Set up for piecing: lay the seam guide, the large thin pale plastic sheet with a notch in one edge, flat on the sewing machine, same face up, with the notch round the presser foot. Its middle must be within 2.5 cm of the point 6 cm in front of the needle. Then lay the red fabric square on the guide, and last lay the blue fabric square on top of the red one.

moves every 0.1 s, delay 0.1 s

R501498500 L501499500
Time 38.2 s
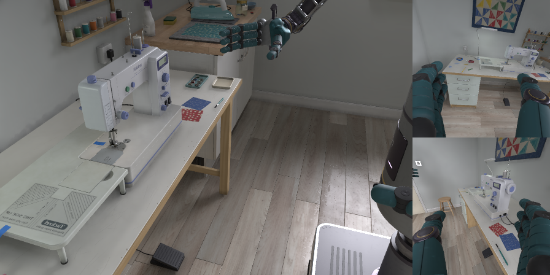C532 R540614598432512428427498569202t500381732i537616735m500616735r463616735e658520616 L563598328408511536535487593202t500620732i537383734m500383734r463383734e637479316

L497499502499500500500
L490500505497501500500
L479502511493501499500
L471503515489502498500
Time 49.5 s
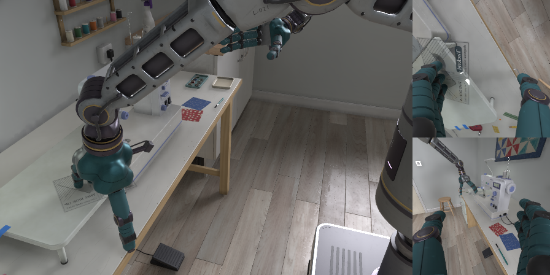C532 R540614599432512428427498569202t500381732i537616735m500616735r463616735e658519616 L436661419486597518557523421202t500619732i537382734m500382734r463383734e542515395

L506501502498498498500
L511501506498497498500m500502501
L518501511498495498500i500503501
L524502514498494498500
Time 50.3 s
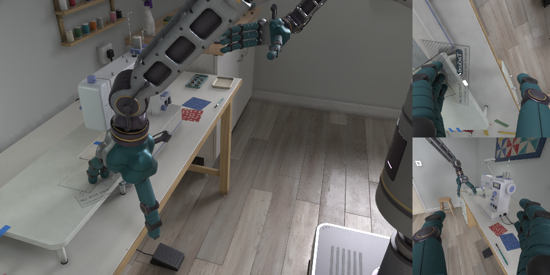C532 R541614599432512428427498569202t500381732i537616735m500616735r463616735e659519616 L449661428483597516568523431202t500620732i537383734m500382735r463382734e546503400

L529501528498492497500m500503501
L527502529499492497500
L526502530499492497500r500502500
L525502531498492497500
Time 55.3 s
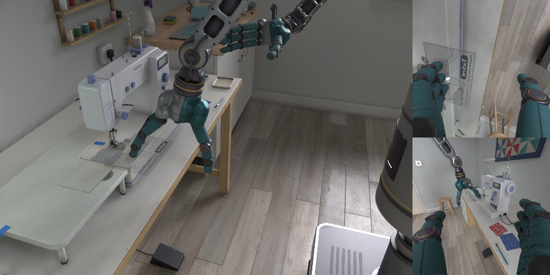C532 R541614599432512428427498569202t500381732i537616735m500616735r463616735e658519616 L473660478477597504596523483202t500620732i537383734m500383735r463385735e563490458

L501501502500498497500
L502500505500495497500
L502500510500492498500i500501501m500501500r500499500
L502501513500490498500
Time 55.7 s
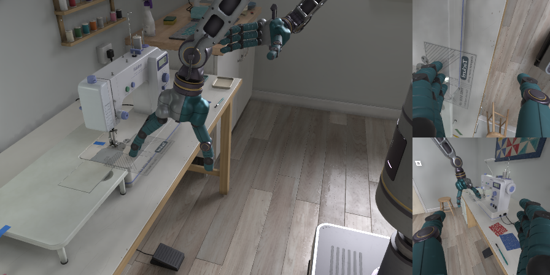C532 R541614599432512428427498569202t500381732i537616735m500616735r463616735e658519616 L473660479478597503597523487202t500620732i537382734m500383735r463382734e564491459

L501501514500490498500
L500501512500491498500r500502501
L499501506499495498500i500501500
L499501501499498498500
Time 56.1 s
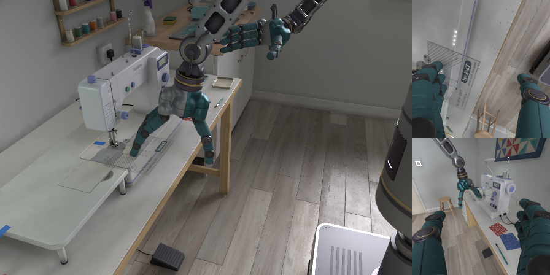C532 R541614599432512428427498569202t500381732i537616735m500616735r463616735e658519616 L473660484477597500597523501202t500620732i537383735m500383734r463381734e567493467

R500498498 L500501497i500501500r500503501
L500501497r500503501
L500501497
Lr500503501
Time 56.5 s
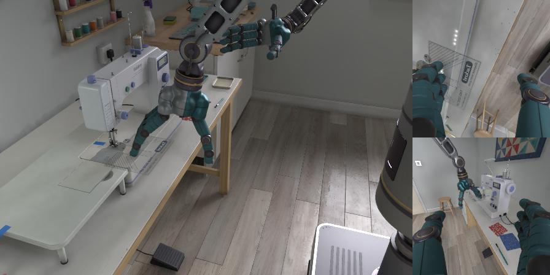C532 R541614599432512428427498569202t500381732i537616735m500616735r463616735e659519616 L472660484477597500597523501202t500620732i537384735m500383734r463383734e567494469

R501498499
Lr500503501
L501501497
L502501494500501498500i500499500r500502502
L504501489500504498500
L503501482500507497500
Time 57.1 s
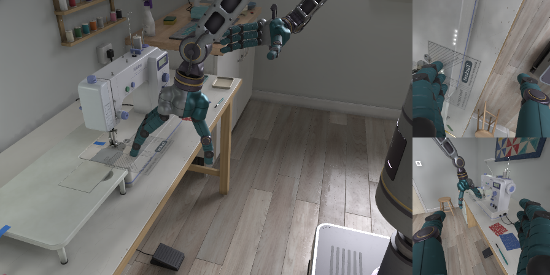C532 R541614599432512428427498569202t500381732i537616735m500616735r463616735e658519616 L472660483477597500597523498202t500620732i537382734m500383734r463383735e567493467

L501500477500509497500r500503501
R500498498 L498500476501510497500i500502501m500502501
L497501480501509498500
L496501486501506498500
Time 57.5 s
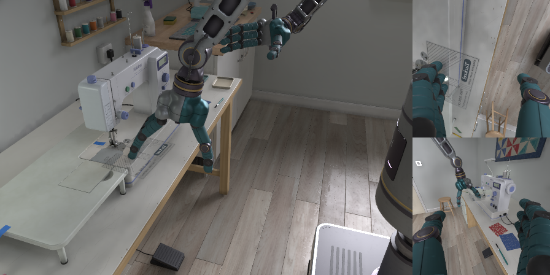C532 R541614598432512428427498569202t500381732i537616735m500616735r463616735e658519616 L472660475477597503596523484202t500620732i537382734m500383734r463384735e563490456

L496501494500503497500i500502501m500502501
R501498500 L496500498r500502500
L497501501i500502501
Lr500501500
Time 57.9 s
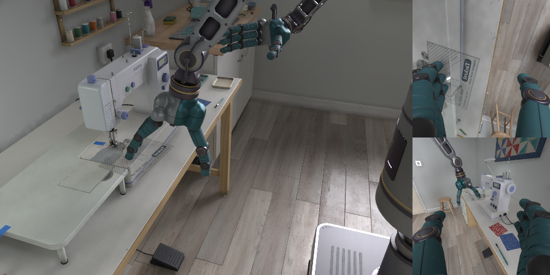C532 R541614599432512428427498569202t500381732i537616735m500616735r463616735e658519616 L470660474478597504595523481202t500620732i537383735m500384735r463385735e561490454

Li500501500
R500498498
L501501499
Lr500499500
L503501499m500500499
L504501500m500500499
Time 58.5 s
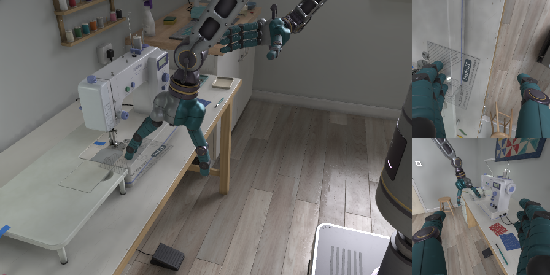C532 R540614599432512428427498569202t500381732i537616735m500616735r463616735e658519616 L470660474477597504596523481202t500620732i537383735m500383735r463383735e561491454

L504501502i500501500m500501500
L504501505500499498500m500501501
L504501507500498498500
L504501508500497498500
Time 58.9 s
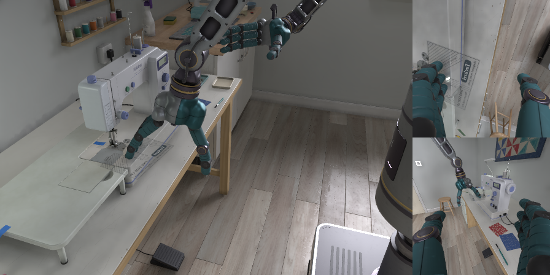C532 R540614599432512428427498569202t500381732i537616735m500616735r463616735e659519616 L471661476477597504596523483202t500620732i537383734m500382734r463382734e562491456

L503500510499495498500r500503501
L503500512499493498500
L502501514500493498500m500502501
L501501512500494498500r500503501
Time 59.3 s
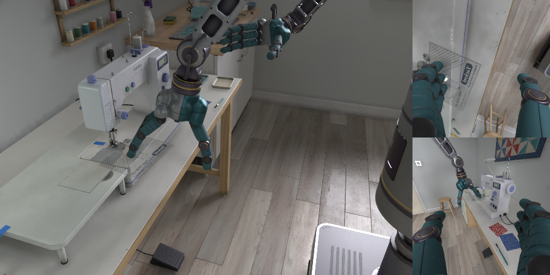C532 R540614599432512428427498569202t500381732i537616735m500616735r463616735e658519616 L471660480477597502597523493202t500620732i537384734m500383734r463382734e564492462

L501501507500496498500
Lr500503501
L502501500
Lr500504501
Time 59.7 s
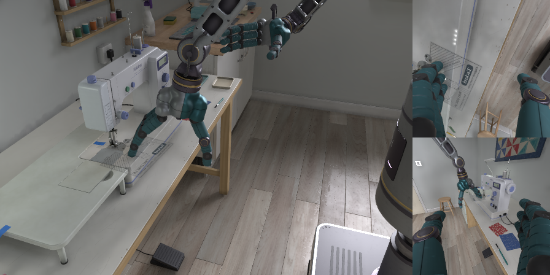C532 R541614599432512428427498569202t500381732i537616735m500616735r463616735e659519616 L471660482477597501597523497202t500620732i537384734m500383734r463382734e566493465

L502499500
L502495500
L502491499500502497500i500500501m500503501
R501498499 L502490496500504498500
L502491492500507499500m500499500r500499500
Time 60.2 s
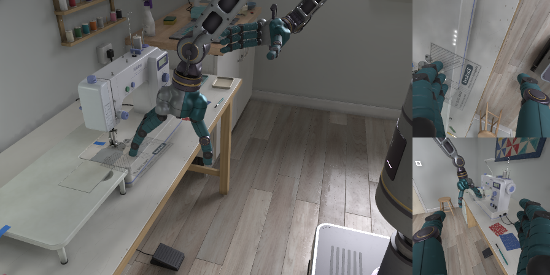C532 R540614599432512428427498569202t500381732i537616735m500616735r463616735e659519616 L471659483478598501597522496202t500620732i537384735m500384735r463385735e566492464

L503494488500511500500r500498500
L503496484500514500500i500500499
L504498483500515499500r500499500
L503499484500514499500
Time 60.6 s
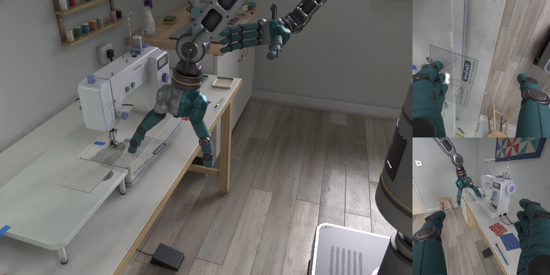C532 R541614599432512428427498569202t500381732i537616735m500616735r463616735e659519616 L473657478479598504595522478202t500620732i537384735m500383735r463383735e563488454

L503500488501511499500
L502502491501507500500
L502505494
L501507498
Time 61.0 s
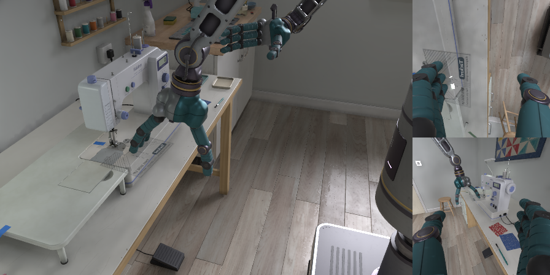C532 R541614599432512428427498569202t500381732i537616735m500616735r463616735e659519616 L474658474480598507591521464202t500620732i537383734m500383735r463383735e560487447

L501506499
L501504499
L502503502500498499500
L502502506500496499500m500501500
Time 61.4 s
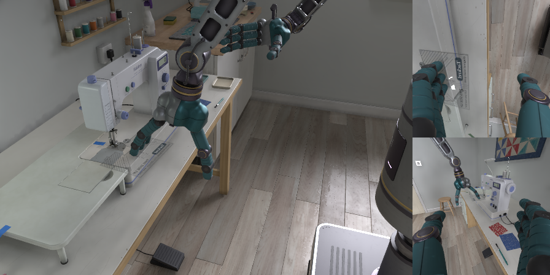C532 R540614599432512428427498569202t500381732i537616735m500616735r463616735e659519616 L474660474479598508591522465202t500620732i537383734m500383735r463383735e560488447

L503501508500495499500i500500501
L503501509499495498500
L502500509499495498500r500502501
L501500509499496498500
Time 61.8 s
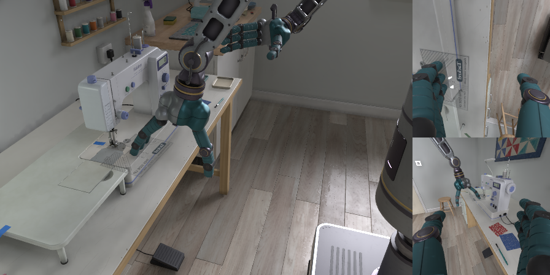C532 R541614599432512428427498569202t500381732i537616735m500616735r463616735e658519616 L474661477478597507593523472202t500619732i537382734m500382734r463382734e562489453

L499501504i500502501m500502500r500503501
L498501502
R500498498 L497501500
L496501500i500501500r500502500
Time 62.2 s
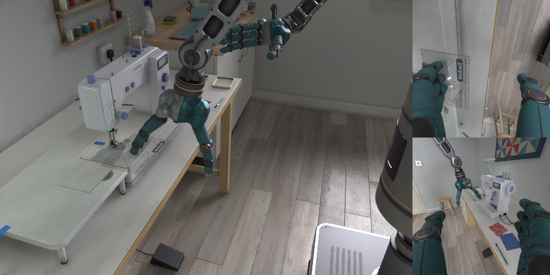C532 R541614599432512428427498569202t500381732i537616735m500616735r463616735e659519616 L473660479478597505594523475202t500620732i537383735m500384734r463383735e562490455

Lr500502500
hold
L501501499
Lm500500501
R501498499 Lr500501501
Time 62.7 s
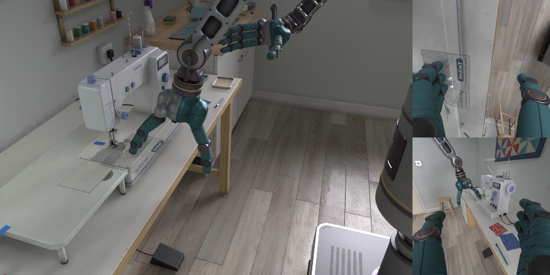C532 R540614599432512428427498569202t500381732i537616735m500616735r463616735e658519616 L472661479478597506594523475202t500620732i537383735m500384735r463384734e562490455

L499501500i500501500m500500501r500500501
L497501502500499497500
L495501503
L493501503499499498500
L492501503
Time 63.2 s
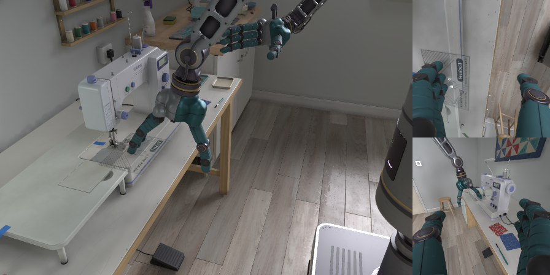C532 R541614599432512428427498569202t500381732i537616735m500616735r463616735e659519616 L471660480478597506594523476202t500620732i537383734m500383735r463383735e561491455

L492501503
L493501501
L494501501m500501500e494514505
L495501501e495513505
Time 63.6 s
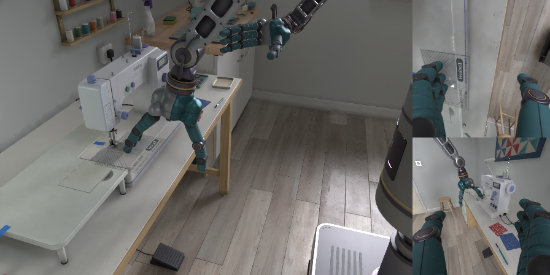C532 R541614599432512428427498569202t500381732i537616735m500616735r463616735e659519616 L467660481478597505594523476202t500620732i537383734m500383735r463383735e561494456

L496501501e495512504
Li500501500e495511503
Li500499500r500501500
Li500499500
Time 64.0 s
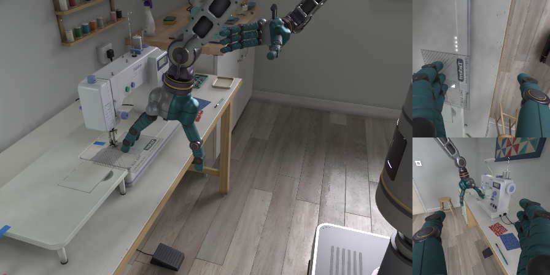C532 R541614599432512428427498569202t500381732i537616735m500616735r463616735e659519616 L466660482477597505594523476202t500620732i537383734m500384735r463383735e560495457

Lm500500499
Ri500501500r500501500 Lr500501500
Ri500510496r500510496 Lm500499500
Ri500522490r500522490
Ri500534482r500534482
Ri500531481r500531481
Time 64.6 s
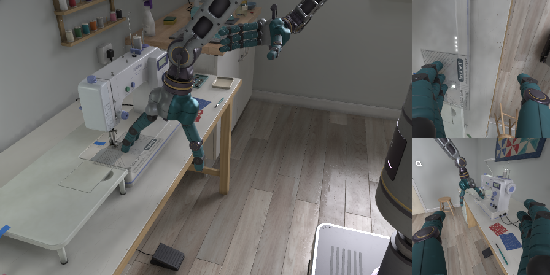C532 R541614599432512428427498569202t500381732i537633728m500616735r463633728e659519616 L465661482478597505594523476202t500620732i537383734m500382734r463383734e560495457

Ri500523483r500523483
Ri500513489r500513489 Lm500501500
Ri500507494r500507494
hold
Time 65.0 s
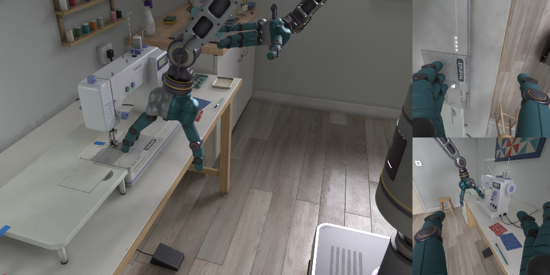C532 R541614599432512428427498569202t500380732i537663707m500616735r463663707e659519616 L465661482478597505594523476202t500620732i537383734m500383734r463384734e560495457

R500498498t500504500m500497500 L501499499
R499499497500501498500t500509500m500491500 L502494498i500501501r500500501
R497500496499502497500t500511500m500489500 L504486497m500501501
R496501494498504495500t500510500m500489500 L508476491
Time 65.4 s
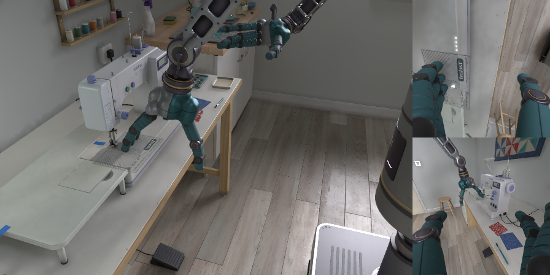C532 R540615598431513429428500569193t500387732i537664707m500609735r463664707e659519616 L466660482478598505595522476202t500620732i537383735m500383734r463383735e561494457

R496502493497506492500t500508499m500489499 L510468484500499499500
R495502492496507490500t500506499m500489499 L512464473i500500499r500500499
R494501492496508489500t500506500m500489500 L512464465501498499500
R493503491496508488500t500507500m500495500 L511467458503495499500
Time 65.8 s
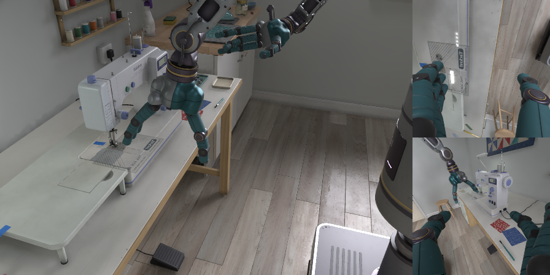C532 R538617596427517433434512575168t500397732i537664707m500594734r463664707e659514614 L470647474478597505595522477202t500620732i537384735m500384735r463384735e565484452

R494502492497509487500t500508500m500494500 L510471454504492499500i500499500
R494502492496509487500t500509500m500495500 L509474451504491499500
R494501492496509487500t500509500 L508476450504490500500
R494502492496508487500t500500501i500499501m500494501r500499501 L506478449505489500500
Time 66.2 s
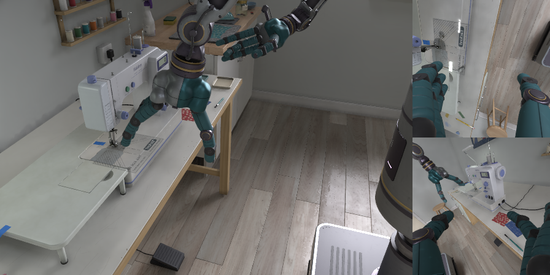C532 R535619594423526441448528581152t500407732i537664707m500587734r463664707e659506611 L474636457476597508596524488202t500620732i537383735m500384735r463383734e570471437

R494501493497509487500t500507501i500492507m500481501r500492507 L505481447506488500500
R494502493496509487500t500501500i500501500m500501500r500501500 L504483446506488500500
R494501492496508487500t500501499m500504499 L504485446506488500500
R494501493496508487500t500501499m500510499 L502486446506487500500e505493463
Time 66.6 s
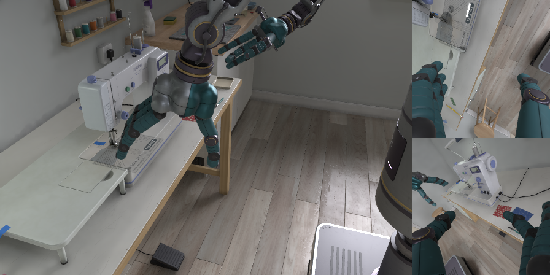C532 R532621591422537449466543584140t500411733i537661709m500579735r463661709e657497607 L476629436473596512596526507202t500620732i537383735m500384735r463383734e574463419

R493501493497508487500 L500487446506488500500e504495464
R493502493497509487500m500502500 L499489445506488500500
R493502492496509488500 L498490445506489500500
R493502491496508488500 L497492446506489501500
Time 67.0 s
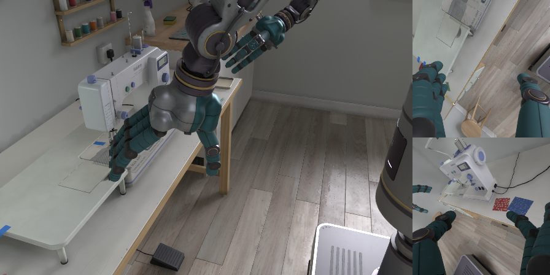C532 R529623589424548456485553583145t500412732i537664707m500585735r463664707e654490602 L476624414470594515593526526202t500620732i537383735m500384735r463383734e578459402

R492502492497508489500t500499500 L497493448505490501500
R493502493497506490500 L497495454504492501500
R494502494498505492500 L496495462503494501500
R496501496499504494500 L497497473
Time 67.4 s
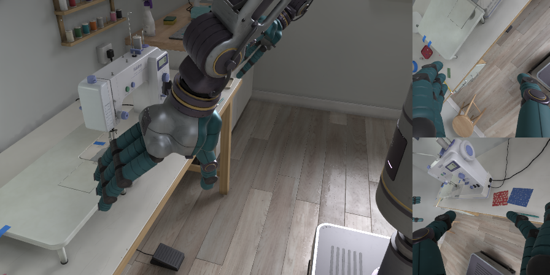C532 R526625586428557461503559580145t500412732i537664707m500585735r463664707e649484596 L474622393466592518588524540202t500620732i537383735m500384735r463383734e580460386

R498501497500503496500 L499498481501498500500
R500500499500501498500 L500498491
hold
R500498500
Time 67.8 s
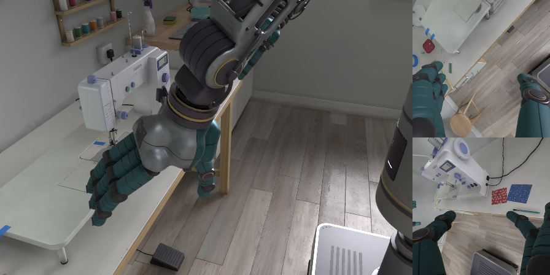C532 R525626585429560462508560580145t500412732i537664707m500585735r463664707e647482594 L473622387466592519588523542202t500620732i537383735m500384735r463383734e581461383

hold
hold
R501498499 L501498499
R502497499 L501498500
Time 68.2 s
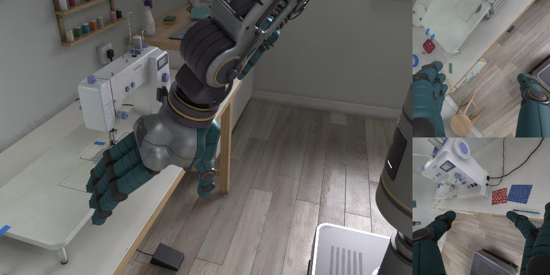C532 R525626585429560462508560580145t500412732i537664707m500585735r463664707e647482594 L474622388466592518587524542202t500620732i537383735m500384735r463383734e581461383

R503496499 L501499502
L501499502
hold
hold
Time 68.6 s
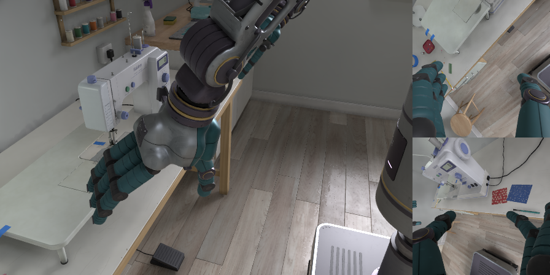C532 R525625585429560462508559580145t500412732i537664707m500585735r463664707e648482594 L474622388466592518587524542202t500620732i537383735m500384735r463383734e580461383

hold
R500501499500501499500
R498504498499502498500
R496507497499503496500
R495511497499504495500e492507501
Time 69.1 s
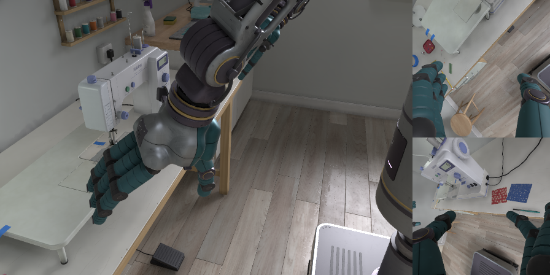C532 R525626585430561463509560580145t500412732i537664707m500585735r463664707e647482594 L474622388466592518587524542202t500620732i537383735m500384735r463383734e580461383

R494514496499506494500e492508502
R493517495498508492500e490509501
R492519494498509491500e488508500
R490521493499511490500e486510500
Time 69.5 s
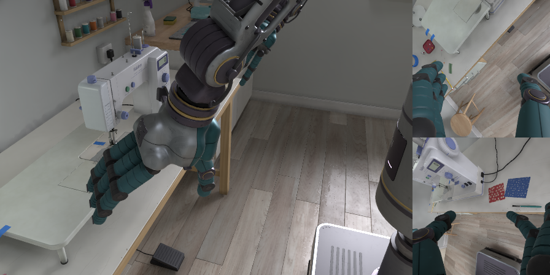C532 R522633584433566466521561577145t500412732i537664707m500585735r463664707e644484594 L473622388466592518587524542202t500620732i537383735m500384735r463383734e581461383

R490522493499512490500e485510499
R490522492500514490500e484510499
R490522493500515490500e483512499
R489520492500517490500e483513499
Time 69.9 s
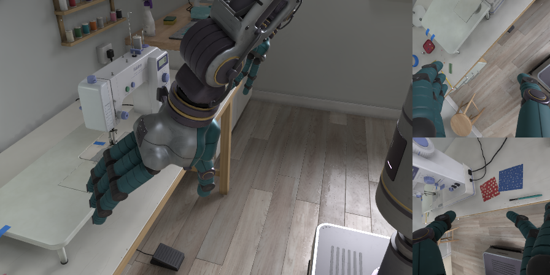C532 R518643581438574475542558570145t500412732i537664707m500585735r463664707e638488594 L474622388466592518587524542202t500620732i537383735m500384735r463383734e581461383

R489520494500518490500e482514498
R489517493501519492500e481515498
R488516495502522493500e479515497
R489515491502522493500e477517496
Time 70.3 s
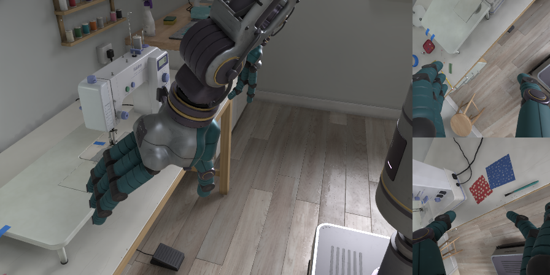C532 R513651580444582489565552556145t500412732i537664706m500585735r463664706e632492593 L473622388466592518587524542202t500620732i537383735m500384735r463383734e581461383

R490509494502522495500e481517497
R491505495502522497500e481517496
R492503494503522499500
R492499494504521500500
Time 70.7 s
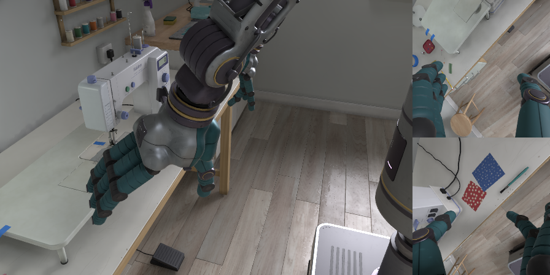C532 R509657578450587507583545533145t500412732i537664706m500585735r463664706e624498591 L473622388466592518587524542202t500620732i537383735m500384735r463383734e581461383

R494497494504521501500
R494494495504520502500e481515494
R496493494503519504500e482517495
R496491495503519505500e483516494
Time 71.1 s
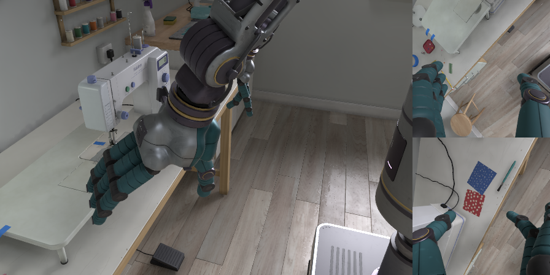C532 R506656576455586525589544509145t500412732i537664706m500585735r463664706e617502588 L473622388466592518587524542202t500620732i537383735m500384735r463383734e581461383

R497490495503517505500e483514492
R498488495504515505500e484513492
R499488495504514505500e485512493
R500489495503513505500e486512493
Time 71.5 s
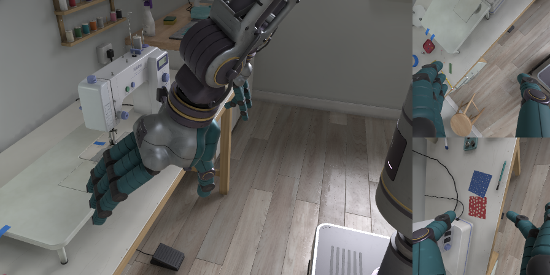C532 R504652575457581539585551488145t500412732i537664706m500585735r463664706e612507586 L473622388466592518587524542202t500620732i537383735m500384735r463383734e581461383

R501490497503511504500e488510494
R501492497502508504500e490509494
R501492497502506503500e492507495
R501495498501505502500e493507496
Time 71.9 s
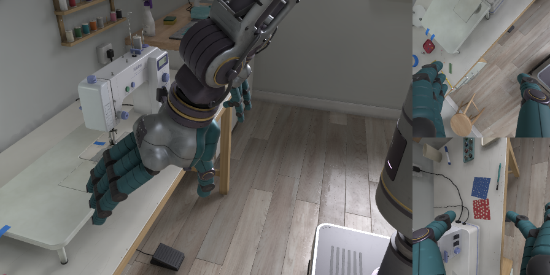C532 R504648573459577549578557476145t500412732i537664706m500585735r463664706e608510584 L473622388466592518587524542202t500620732i537383735m500384735r463383734e581461383

R501496499501503501500e494505497
hold
hold
hold
